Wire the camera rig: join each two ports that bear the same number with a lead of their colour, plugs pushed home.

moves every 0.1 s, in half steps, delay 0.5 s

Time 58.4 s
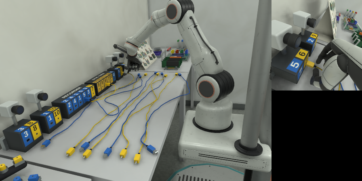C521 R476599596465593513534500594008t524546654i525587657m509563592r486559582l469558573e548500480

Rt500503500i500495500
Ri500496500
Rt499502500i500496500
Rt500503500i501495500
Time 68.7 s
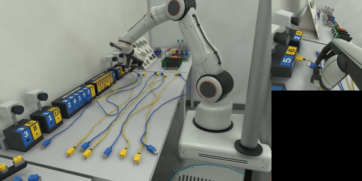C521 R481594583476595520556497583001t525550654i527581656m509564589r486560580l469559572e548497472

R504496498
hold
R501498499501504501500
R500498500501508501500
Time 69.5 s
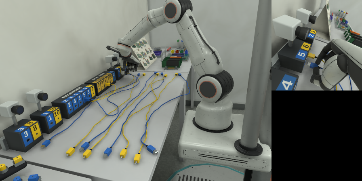C521 R473598585474595516543497590001t525550654i527581656m509564589r486560580l469559572e545499475

R493498502
R494498500
R493498502
R489498503
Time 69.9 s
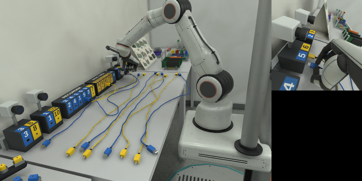C521 R472598586474595517547497588001t525550654i527581656m509564589r486560580l469559572e544500475

R490498502
hold
hold
R501498499t502508497i501491496
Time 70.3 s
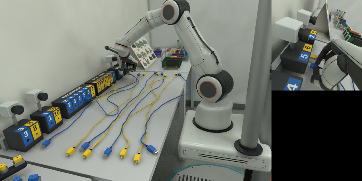C521 R471598586474595517547497588001t524550654i527581656m509564589r486560580l469559572e543500476

R504498498500500500500t500502499i500497499
Rt500499500i500501500
R504498498501500501500t500499500
R512498495506492503500t500498500i500502500
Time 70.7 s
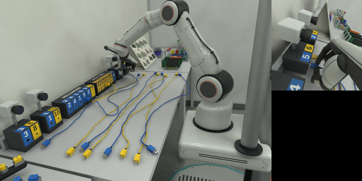C521 R469598587474595517547497588001t523550654i527582657m509564589r486560580l469559572e542501477

R522498490507486504500t500498500i500502500
R523500489509482505500t500497500i500503500
R515502492509482505500t500498500i499503500m500499505r500499502l501498503
R508502494m500499508r500499505l500498505
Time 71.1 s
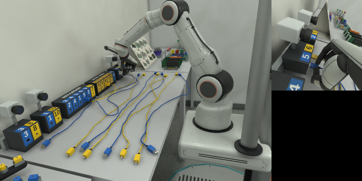C521 R470598587474595517547497588002t523549654i526582657m509564589r486560580l469559572e542501476

R503498497501496501500t501500500m500500508r500496507l501496505
R501498499m500500508r500498509l501498506
Rm500499507l500500505
Rt500503500i500496499m499499507r500501506l500500506
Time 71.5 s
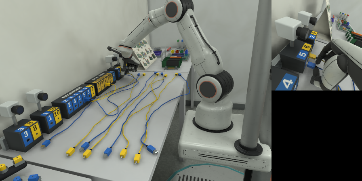C521 R473598586470593519539494592006t523547654i526585657m509564589r486560580l469559572e547498473

Rt500505500i500494499
Rm500500502
Rt500503500i501495500l501500501
Rt500502500i501495500
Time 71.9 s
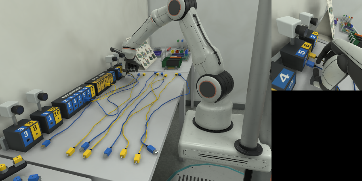C521 R473599585467592520534492594008t524546654i525587657m509563599r486557587l470555578e549497472

Rt500503500i501495500
Rt500503500i500495500
Rt500504500i500495500
Rt500504500
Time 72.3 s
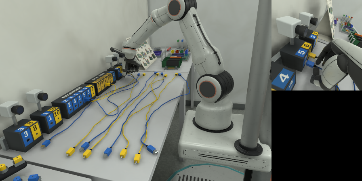C521 R473599585467592520534492594001t524550654i525583656m509561605r486557593l469555584e549497472

Rt500504500
Rt501506496i502492495m500500498r500500499l500500498
Rt502514492i503485490m500500495r500500496l500500496
Rt504522487i505477485l501501496
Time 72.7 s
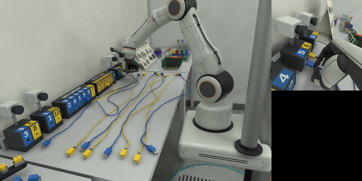C521 R473599585467592520534492594000t524553654i526577657m509562605r486558594l470555585e549497472

Rm500500495r500500496l501501496
Rt503521488m500500495r499500496l501501496
Rr499500496
R499496499t504521488m500500496r500501496l500501497
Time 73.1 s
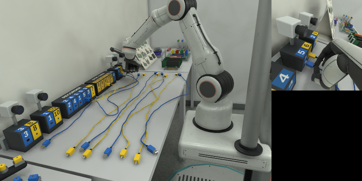C521 R473599585467592520534492594000t524555655i526576658m509562605r486558593l470555584e549497472

R493496499m500500496r500501496l500501497
R483494501
R477494501m500501496r500501496l500501497
R476496500
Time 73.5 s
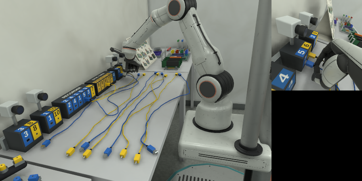C521 R474599585468593520535492594000t524556654i526575658m509562598r486557588l470557579e548497472

R477494498
Ri505477484m500501498r499502499l500501499
hold
hold
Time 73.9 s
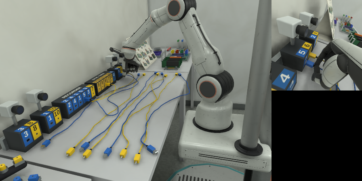C521 R473599585468593520535492593000t524556654i526575658m509562593r486558583l470558575e548497473

R493496499501500501500t505518490i505480486m500500501l500500501
R503498500t503507495i502492492m499501505r500498504l501499502
R503498500500500500500t502494500i500507497m499499512r500497509l501498506
Rt502489501i499512499m500498513r500498512l501497506
R500496497t501487502i498512500
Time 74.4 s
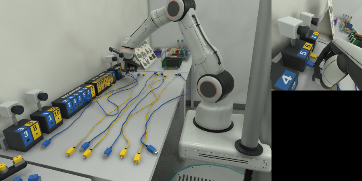C521 R472599586468593520535493593000t523557654i526576658m509564589r486560580l469559572e547498473

Rt500493501i499506501m500499505l500500502
Rm500500503r500500502l500500502
Rt500501500l501500502
Rl501500502
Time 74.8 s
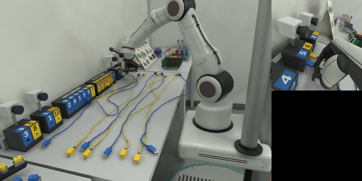C521 R472599586467592520536493593000t524556653i526577656m509563595r486558584l469558575e547497473

Rl501500502
R508488497l500500502
R517470493
R526458491500508500500l500499502
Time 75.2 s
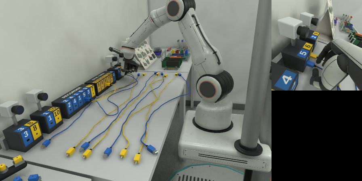C521 R472599586467592520536493593009t525545655i525588656m509561605r486558593l469557580e547497473

R531456493500522500500
R528466496499532501500l501499501
R521476497499536501500
R517486502499538501500
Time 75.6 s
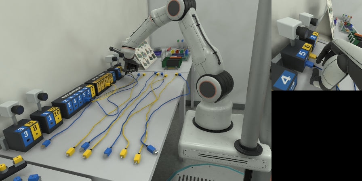C521 R473598585467592520536493593008t525546655i525588657m509562606r486557594l469556583e548497473

R514492502500538500500
R513496504500538500500
R512498505499538501500
R510498507499538501500
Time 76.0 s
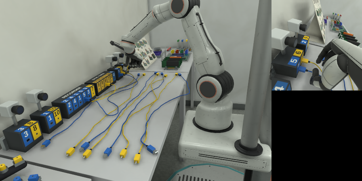C521 R479589585470592525551493586008t525546655i525588657m509562606r486557594l470555585e551495469

R510500504499536501500
R510502504500536500500
R510502507500538500500
R509502505499538501500
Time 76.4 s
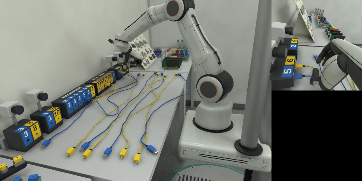C521 R482588586477592532573494568008t525546655i525588657m509562606r486557594l470555584e546497471

R512504505499536501500
R515504508499536501500
R516506509499536501500
R517506508499538501500
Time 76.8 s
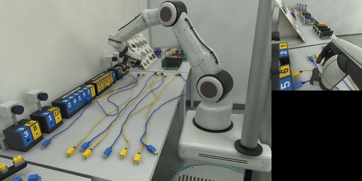C521 R485588587486592537589496545008t525546655i525588657m509562606r486557594l470555584e540502476

R519508509500538500500
R523510510501538501500
R528514511500536503500
R535518512499536501500
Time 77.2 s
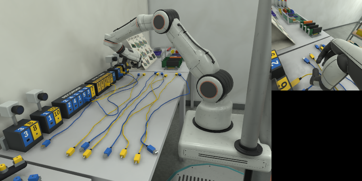C521 R488589589495592538598498519008t525546655i525588657m509562606r486557594l470555584e533509483

R540524515499536501500
R546528517500530500500
R547528513500522500500
R537520509500514500500
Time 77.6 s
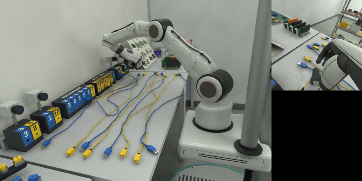C521 R492591591504592538600499491008t525546655i525588657m509562606r486557594l470555584e528519491

R519508503
hold
hold
hold
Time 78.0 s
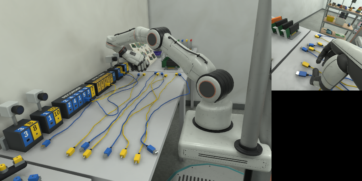C521 R501596594513593536594500467008t525546655i525588657m509562606r486557594l470555584e527529499

hold
R503504511
R507510525
R509518529499502501500
